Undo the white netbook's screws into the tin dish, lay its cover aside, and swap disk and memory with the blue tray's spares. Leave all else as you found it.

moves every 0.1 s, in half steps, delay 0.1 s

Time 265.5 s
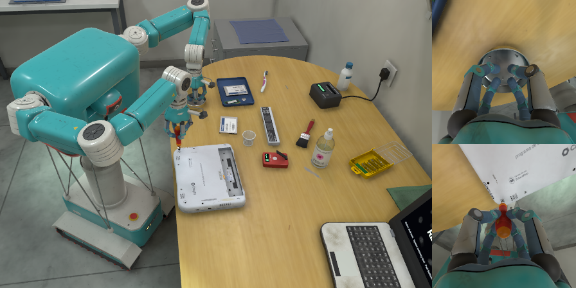C544 R478701470498600499411498455016t500485621i514500622m500514622r484500622e433660416 L490725553500600500514500401022t500518623i518500623m500482623r482500623e492661625

Ri461507464m504460463r539508465
R497498501i461507464m504460463r539508465
R497494501500506500500i461507464m504460463r539508465
R497494501500548500500i461507464m504460462r539508465
R497494501500592500500t500528480i463508468m505462466r537509469e495488496
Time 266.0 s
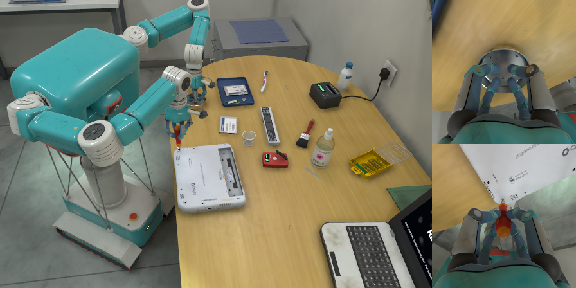C544 R478701470497600499410497456016t500484621i514500622m500514622r484500622e433660416 L490725553500600500514500401022t500518623i518500623m500482623r482500623e492661625

R497496501500612500500t500523485i469509477m506467475r531510478
R497496501500616500500t500525483i467508474m505464471r533509475
R497496501500618500500t500528480i464507469m504459461r537508470e495484496
R497496501499620502500t500530476i461507463m504457454r539507465
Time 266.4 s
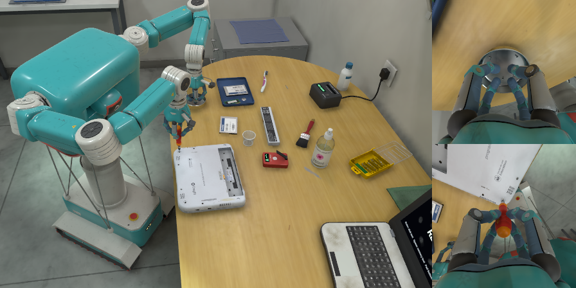C544 R478700470498600501405498530017t500484622i514500622m500515622r484500622e432658415 L490725553500600500514500401022t500518623i518500623m500482623r482500623e492661625

R497496503499618502500t500530477i461507464m504459459r539507466
R499498504500618500500i461507464m505461464r539507466e494486498
R499498504500618500500i461507464m505461465r539508466
R499496502500618500500i461507464m504460462r539508466e494480500
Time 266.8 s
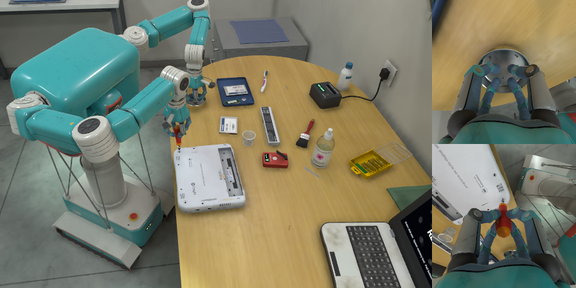C544 R478700471500600502462498592016t500484621i514500622m500514622r484500622e431654415 L490725553500600500514500401022t500518623i518500623m500482623r482500623e492661625

R499496502500618500500i461507464m504459461r539508466
R499496502500618500500i461507464m504460461r539508465
R499498502501618503500i461507464m504460462r539508466e496478505
R501498503501616503500i461507464m504460462r539508465
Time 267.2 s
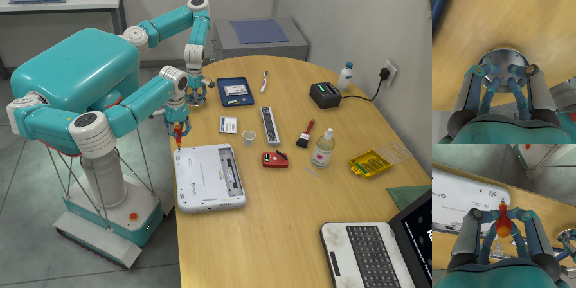C544 R478700471502600502547498588016t500484621i514500622m500514622r484500622e430650415 L490725553500600500514500401022t500518623i518500623m500482623r482500623e492661625

R501496503500620500500i461507464m504460462r539508466
R500498500500620500500i461507464m504460462r539508466
R500496500500618500500i461507464m504460462r539508466e496476509
R500498500499618502500i461507464m504460462r539508466
